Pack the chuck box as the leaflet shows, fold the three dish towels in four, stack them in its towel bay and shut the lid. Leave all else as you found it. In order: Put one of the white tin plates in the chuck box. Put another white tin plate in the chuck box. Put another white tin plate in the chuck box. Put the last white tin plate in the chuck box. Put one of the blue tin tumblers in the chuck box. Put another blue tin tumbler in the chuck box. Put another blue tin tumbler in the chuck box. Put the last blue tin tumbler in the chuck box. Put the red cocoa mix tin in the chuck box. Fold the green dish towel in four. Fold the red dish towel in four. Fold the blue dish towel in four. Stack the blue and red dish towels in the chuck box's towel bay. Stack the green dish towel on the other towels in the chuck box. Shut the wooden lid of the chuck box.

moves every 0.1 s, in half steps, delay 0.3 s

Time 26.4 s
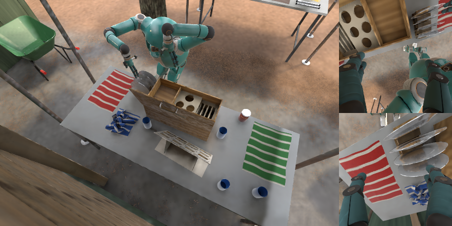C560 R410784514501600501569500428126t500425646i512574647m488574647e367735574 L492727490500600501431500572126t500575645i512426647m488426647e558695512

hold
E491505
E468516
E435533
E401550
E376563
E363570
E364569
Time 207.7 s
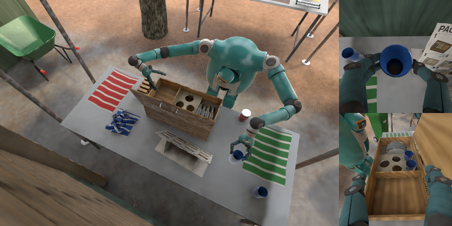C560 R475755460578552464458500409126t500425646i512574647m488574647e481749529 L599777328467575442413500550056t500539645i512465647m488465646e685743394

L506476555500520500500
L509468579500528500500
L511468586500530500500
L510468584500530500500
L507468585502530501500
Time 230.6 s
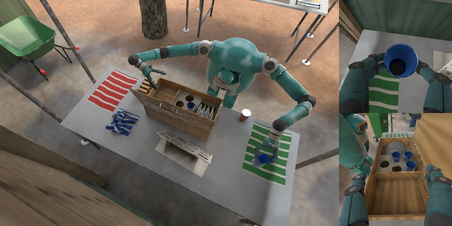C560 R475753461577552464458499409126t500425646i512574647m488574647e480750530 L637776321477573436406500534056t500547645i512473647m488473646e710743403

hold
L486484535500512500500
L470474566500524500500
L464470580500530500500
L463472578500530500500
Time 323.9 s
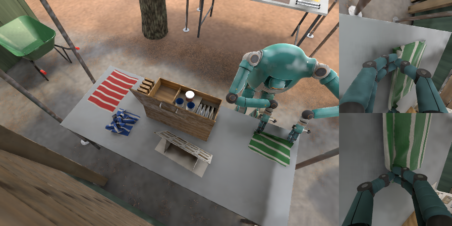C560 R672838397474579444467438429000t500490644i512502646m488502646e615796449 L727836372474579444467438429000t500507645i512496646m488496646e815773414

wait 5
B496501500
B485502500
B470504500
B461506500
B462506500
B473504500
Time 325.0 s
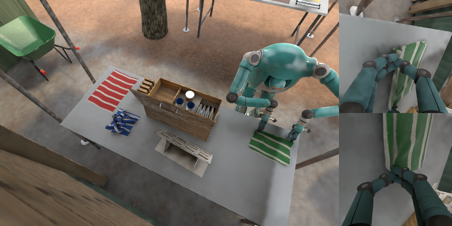C560 R673839400474579444467439429000t500490644i512502646m488502646e616796451 L728837374474579445467439428000t500507645i512496646m488496646e816773416

B489502500
hold
hold
hold
hold
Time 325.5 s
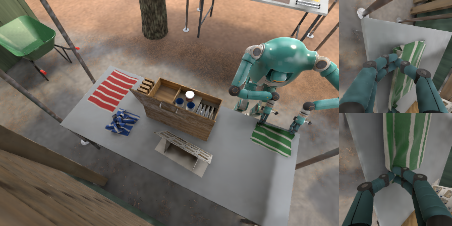C560 R680838414474578444467438429000t500490644i512502646m488502646e623796465 L735836389474579444467438429000t500507645i512496646m488496646e823773431

hold
hold
hold
hold
hold
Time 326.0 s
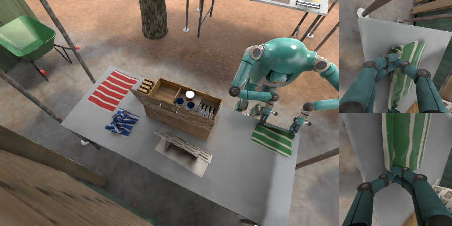C560 R680838413474579444467438429000t500490644i512502646m488502646e623796465 L735836388474579444467438429000t500507645i512496646m488496646e822773430

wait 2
R500498500 L500498500
R500490502498500500500 L500490502498500500500
R500480502496500503500 L500480502496500503500
R500476502494500503500 L502476502494500503500
R502476502494500503500 L502478502494500503500
R501478504496500503500 L500478502494500503500
R501476504496500503500 L500476502494500503500
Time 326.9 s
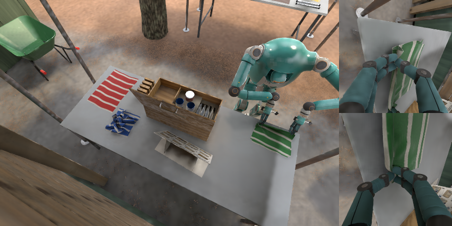C560 R680836413473578443467437430000t500490644i512501646m488502646e623796464 L735834388473578443467437430000t500507645i512496646m488496646e823772430

R500476502494500503500 L502476502494500503500
R500478502 L502478502
R500486502 L500488502498500500500
R500494500498500500500 L500496500
hold
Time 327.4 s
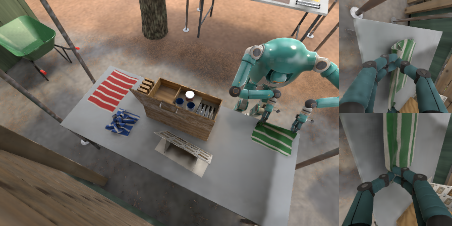C560 R680829414472574439469433433000t500490644i512501646m488502646e623794463 L735827388471574439469433433000t500507645i512496646m488496646e825770431

hold
hold
R503476506510500497500e501486490 L503476504510498497500
R503452510519500491500e498464476 L505450507519498491500
R505440509523500489500e493442469 L505440507523500489500
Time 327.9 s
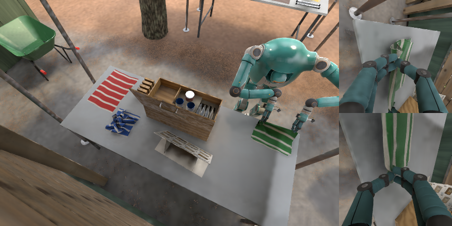C560 R680827414471573438469432434000t500490644i512501646m488502646e623794462 L735826389471573438469432434000t500507645i512496646m488496646e825770431

R504444512525500488500e491432467 L503444510525502488500
R506442511525500488500e489426469 L505442509523500489500
R506444511525500488500e490424473 L506444511525500488500
R506442511527500488500e489420477 L508442511525500488500
R506444515528500488500e489422483 L508444513527500488500
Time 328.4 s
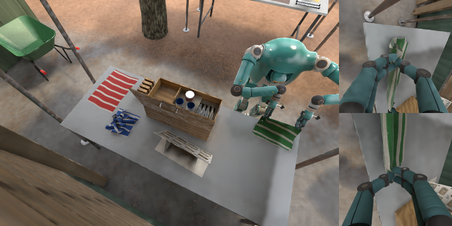C560 R681815417478585452464447423000t500490644i512501646m488502646e622783456 L736813391478585452464447423000t500507645i512496646m488496646e824759428

R506444515528500488500e488422488 L508446513528500486500
R506444515528500488500e489422494 L506446515528500486500
R507446517528500486500e490424498 L506446515528500486500
R509444517528500486500e488424502 L508446515528500488500
R509448517528500486500e492430503 L509450517528500488500
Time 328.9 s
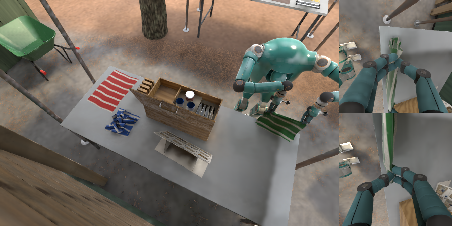C560 R683800421488596474460472413000t500490644i512501646m488502646e619762451 L738798396488596475459472413000t500507645i512496646m488496646e820749423

R508448515527500488500e495436505 L506450513526500486500
R504470512517500491500e497462505 L503470510517500491500
R501490504508500497500 L503490504506500497500
L502500500
hold
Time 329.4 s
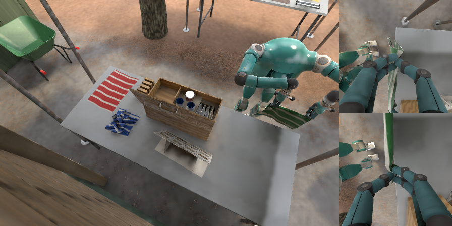C560 R686786426499600499458498409000t500490644i512501646m488502646e617742451 L740784400499600499458499409000t500507645i512496646m488496646e812743419

hold
hold
hold
R498502500
hold
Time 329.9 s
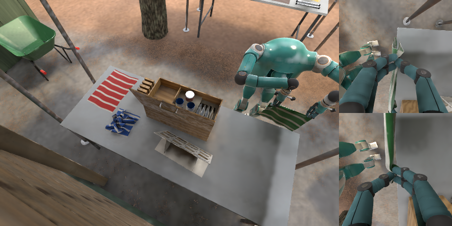C560 R686785426500600500458500409000t500490644i512501646m488502646e617741451 L741784401500600500458500409000t500507645i512496646m488496646e812742418

R498500500
hold
hold
B504499500
B515498500
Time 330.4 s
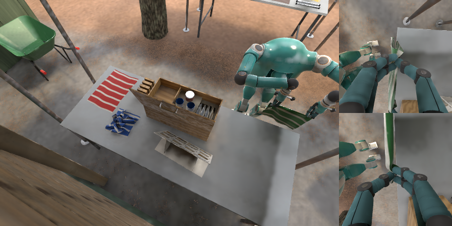C560 R685786426500600500458500409000t500490644i512501646m488502646e617741452 L741784401500600500458500409000t500507645i512496646m488496646e812742418

B530496500
B543494500
B549493500
B547494500
B536495500
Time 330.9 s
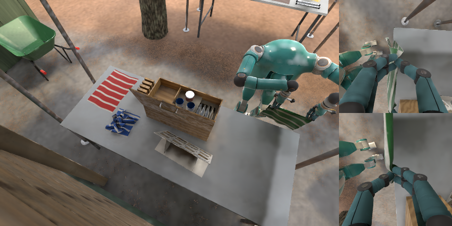C560 R682785419500600500458500409000t500490644i512501646m488502646e614741446 L737783394499600499458499409000t500507645i512496646m488496646e809742413

B520497500
hold
hold
hold
hold
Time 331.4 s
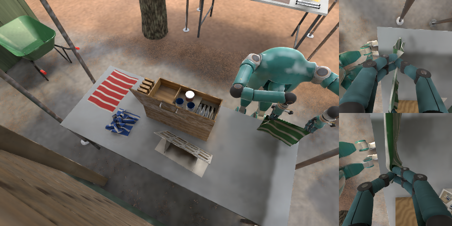C560 R673786400500600501457501409000t500490644i512501646m488502646e605741426 L729784374500600500458500409000t500507645i512496646m488496646e800742393

hold
hold
hold
hold
hold
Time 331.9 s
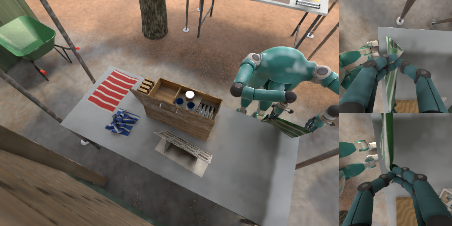C560 R674786401500600500458500409000t500490644i512501646m488502646e605741427 L729784376500600500458500409000t500507645i512496646m488496646e800742394

hold
L500500500
hold
R500500500
hold
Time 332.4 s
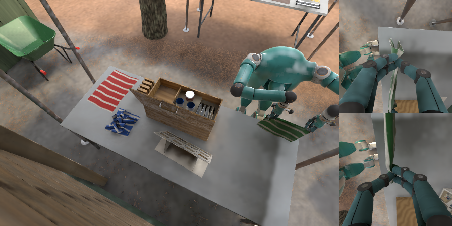C560 R674786401500600500458500409000t500490644i512501646m488502646e605741427 L729784376500600500458500409000t500507645i512496646m488496646e800742394

hold
hold
hold
R492512485 L494512485
R483524468 L485524468
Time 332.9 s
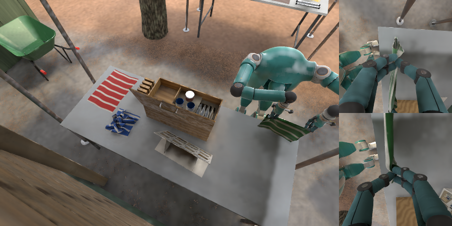C560 R674786401500600500458500409000t500490644i512501646m488502646e605741427 L729784376500600500458500409000t500507645i512496646m488496646e800742394

R480528461 L482530460
R482526460 L482528460
R482528462 L482528462
R480530462 L482530462
R480532462 L482532462
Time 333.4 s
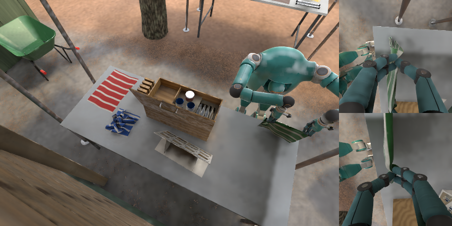C560 R671790395500600501458501409000t500490644i512501646m488502646e605743427 L726788369500600500458500409000t500507645i512496646m488496646e797745392

R482534462 L482534460
R482538460 L482538460
R482542460 L482542460
R480546462 L482544460
R482546462 L484546462
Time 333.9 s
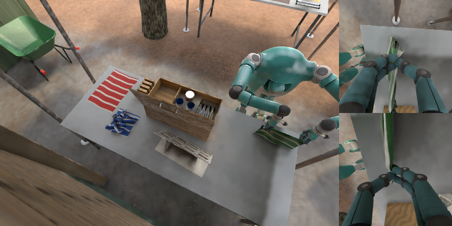C560 R666799384500600501457501409000t500490644i512501646m488502646e605748427 L721797359500600500458500409000t500507645i512496646m488496646e790750388

R482546460 L484548462
R482546462 L484548462
R480546462 L482546462
R483546464 L485546464
R483546466 L485544466
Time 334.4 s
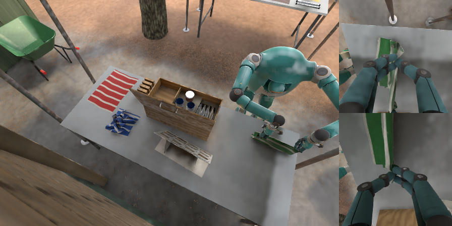C560 R661811374500600501458501409000t500490644i512501646m488502646e607754426 L716809348500600501458500409000t500507645i512496646m488496646e782756386

R485544468 L485544468
R485542470 L487542470
R485540470e519512493 L487542470
R486540472e519510493 L487540470
R488540472 L488540472498500498500
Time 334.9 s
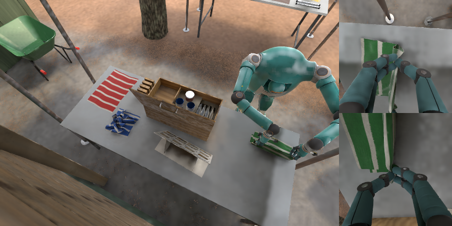C560 R657823365500600501457501409000t500490644i512501646m488502646e612760424 L712822339500600501458500409000t500507645i512496646m488496646e773762384

R486540472 L488540473
R486538474 L488540473
R486540474 L488540472
R488538473 L490538473
R493524483 L494524485
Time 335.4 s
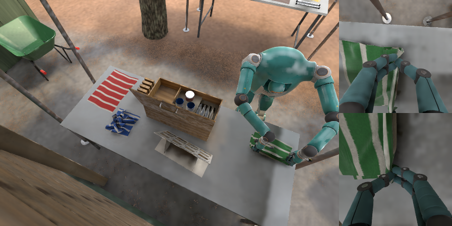C560 R653834357501600501457501410000t500490644i512501646m488502646e618764422 L708833331500600500458500409000t500507645i512496646m488496646e762767384

R497508494 L499508494
hold
hold
R498490500 L502492500
R498480500 L502482500
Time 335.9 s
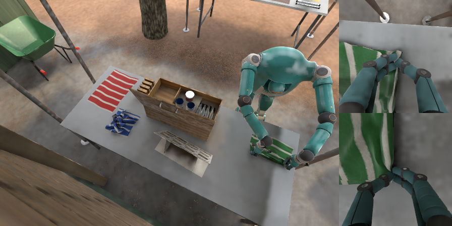C560 R652840353501600500458500409000t500490644i512501646m488502646e625768421 L706839327500600500458500409000t500507645i512496646m488496646e753769385

R500474498 L500474498
R500474498 L500474498
R500474498 L502474498
R498474500 L502474498
R498474500 L500474498
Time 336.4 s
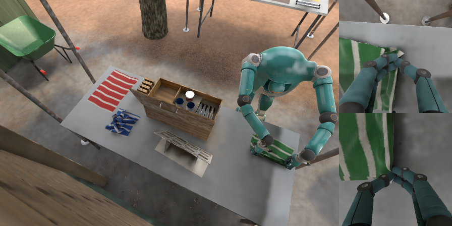C560 R652837352500600500457500409000t500490644i512501646m488502646e624766421 L706835327500600499458500409000t500507645i512496646m488496646e754768384

R498476498 L500476500
R500486500 L500484500
hold
hold
hold
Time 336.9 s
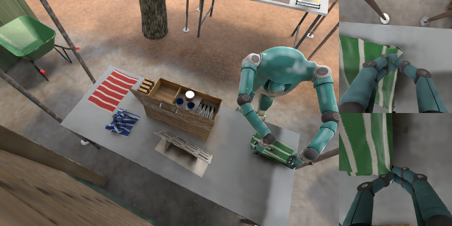C560 R651830352500600500457500409000t500490644i512501646m488502646e622763420 L706829327500600499458500409000t500507645i512496646m488496646e755764384

hold
L502500500
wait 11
R497504496 L499504496
R495506493 L497508492
R495508491 L497508490
R495508493 L497508490
R495508493 L497510492
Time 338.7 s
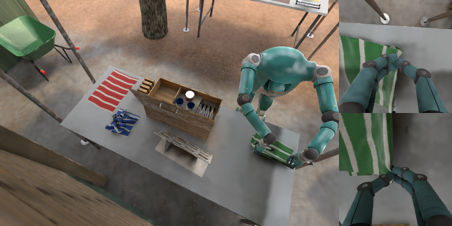C560 R651830352500600500457500410000t500490644i512501646m488502646e622763420 L706828326500600500458500409000t500507645i512496646m488496646e754764384

R495508493 L497508492
R497506494
L502502498
L502502500
hold
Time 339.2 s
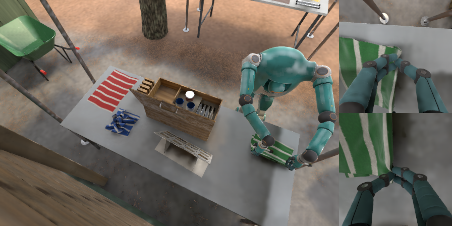C560 R650832350501600500457500410000t500490644i512501646m488502646e626764420 L705831324500600500458500409000t500507645i512496646m488496646e749765384

Ri500490495 Lt500484492
Rt500506496i500498497m500497497 Lt500492495i500504497m500502498
Rt500493500i500513500m500512500 L500500498t500508499i500489500m500489500
Rt500484502i500522501m500521501 Lt500518500i500479500m500479501
Rt500482502i500524501m500524501 Lt500521501i500478501m500478502
Ri500516501m500517501 Lt500515501m500485501
Rt500495500m500508500 Lt500506500i500493500m500494500
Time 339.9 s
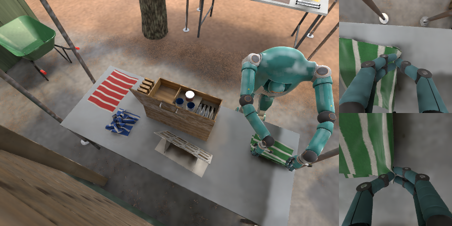C560 R650833349500600500457500410001t500488643i512507645m488506645e626764420 L705831324500600500458500409000t500510644i512492646m488492645e749765384

Ri500502500
R500498498
hold
hold
L500498500
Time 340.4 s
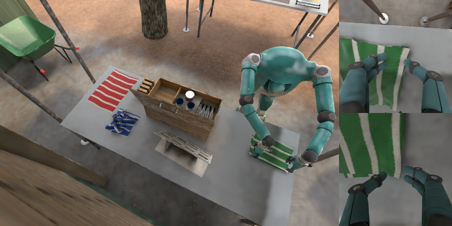C560 R650833349500600500457500410036t500472645i512526646m488526647e626764420 L705831324500600499458500409036t500527645i512474647m488474646e748765384

hold
R500498498 L500498498
L500498498
R500494500 L500494500
R500488502 L501486504
R501478504 L501478508
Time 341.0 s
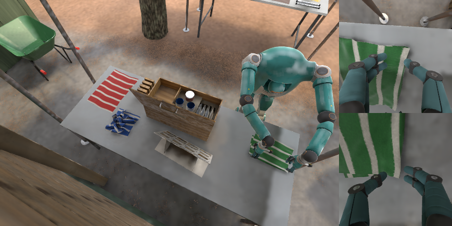C560 R650832349500600500458500409036t500472645i512526646m488526647e626764419 L705831323500600500458500409036t500527645i512474646m488474646e748765384

R503474508 L501474510
R503472508 L501472510
R503472506 L501472508
R503482504 L499482506
hold
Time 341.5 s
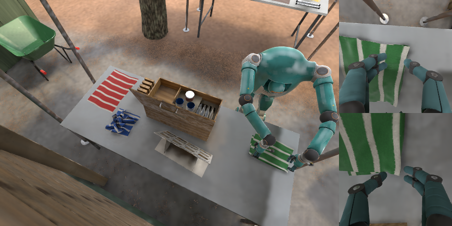C560 R650828350500600500458500409036t500472645i512526646m488526647e624762420 L705826325500600499458499409036t500527645i512474646m488474646e752763384

hold
R500500500
R498500502500496500500 L497500505500498500500
R492496511500486500500e479490505 L484496527500486500500
R481492519500476500500 L469492551500472500500
R477488524500470500500 L459488565502466502500
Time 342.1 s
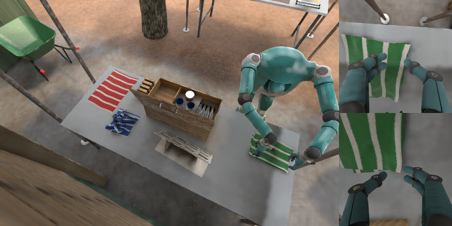C560 R651824351500600500457500409036t500472645i512526646m488526647e623760420 L705823326500600500458500409036t500527645i512474646m488474646e754761383

R478490526500470500500 L459490565502466502500
R477490524500470500500 L461490564502466500500
R477490524500470500500 L461490564502464500500
R477490524500468500500 L459490565502464500500
R478490526502468502500 L457490567502466502500
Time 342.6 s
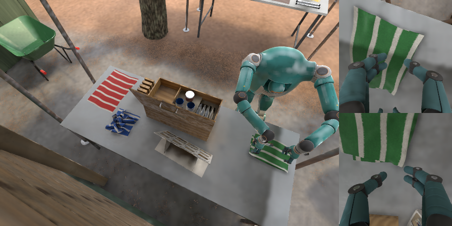C560 R646822356500600500478500403036t500472645i512526646m488526647e614758423 L697821339500600500480499402036t500527645i512474646m488474646e758762383

R478492526502470502500 L454490570502466502500
R476492526500470500500 L450492574502466500500
R476494528500470500500 L447496577500468500500
R476496530500470500500 L445498579500470500500
R476498530502470500500 L445498577502472500500
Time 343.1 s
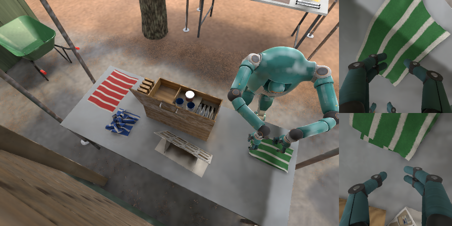C560 R640820362500600500507500400036t500472645i512526646m488526647e604757428 L686818357500600500512500401036t500527645i512474646m488474646e756764383

R474498530502470500500 L443498577502472500500
R472500532500470500500 L443500577502474500500
R473502534500470500500 L443500579502474502500
R475502534500470500500e468490529 L445500579502472502500
R475502536502470500500 L445500579502472500500
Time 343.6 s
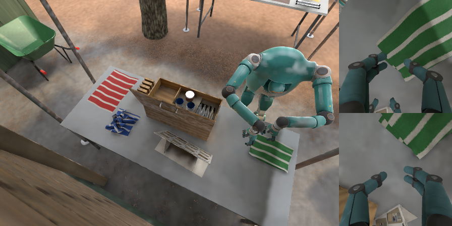C560 R633819370500600500535500406036t500472645i512526646m488526647e595756434 L671818378500600499539499408036t500527645i512474646m488474646e745766385

R475500534502470500500 L443500577502474500500
R474502532500470500500 L446500571500476500500
R485500520500482500500 L468500545500484500500
R495500507 L490500516
hold
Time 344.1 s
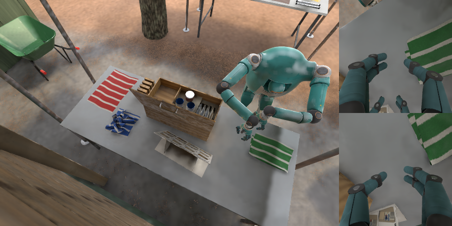C560 R626819380500600500560500420036t500472645i512526646m488526647e586755443 L656818399500600500561500420036t500527645i512474646m488474646e730769390

hold
hold
hold
R500500502 L500500502
hold
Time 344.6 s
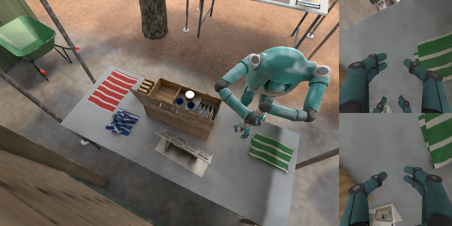C560 R624819382500600500566500425036t500472645i512526646m488526647e584754445 L652818404500600500566500425036t500527645i512474646m488474646e725769392

hold
hold
B504501500
B516505500
B531510500
R501504492 B541513500
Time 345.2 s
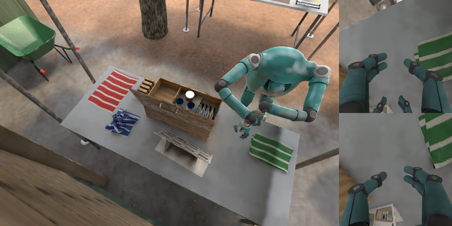C560 R624819382500600500566500425036t500472645i512526646m488526647e584754445 L652818405500600500566500425036t500527645i512474646m488474646e725769392

B542514500
B534511500
B517506500
L499496508 B503501506
B498499519
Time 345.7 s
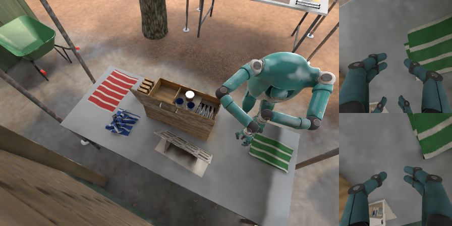C560 R625819365500600500566500425036t500472645i512526646m488526647e584754428 L652818387500600500566500425036t500527645i512474646m488474646e726769376

B498499535
B500500549
B501500560
B500500567
B500500570
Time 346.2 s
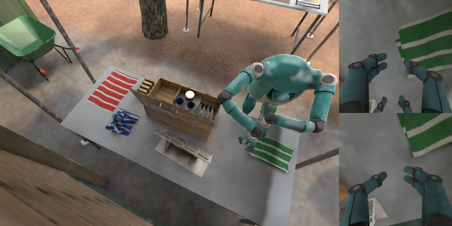C560 R631819358500600500570500428036t500472645i512526646m488526647e587754417 L657818381500600500570500428036t500527645i512474646m488474646e731769372

B500500567
B500500561
B500500550
B500500537
B500500521
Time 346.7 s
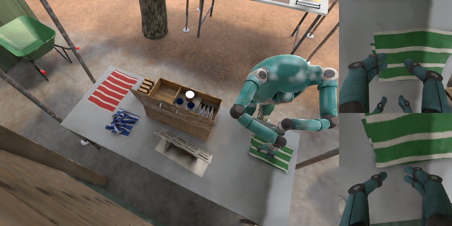C560 R662819342500600500585500447036t500472645i512526646m488526647e605754390 L682818371500600500585500448036t500527645i512474646m488474646e756769381

hold
hold
hold
hold
hold
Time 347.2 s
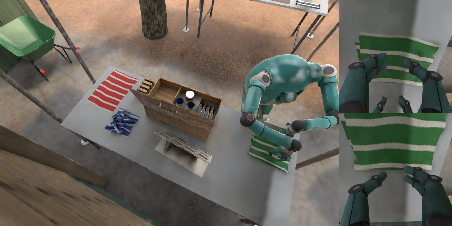C560 R678819337500600500591500458036t500472645i512526646m488526647e616754378 L694818369500600500591500458036t500527645i512474646m488474646e767769387

R498524501 L500524500
R495548503 L498546499
R495560503 L498558501
R495556503 L496554501
R497558503 L498556499
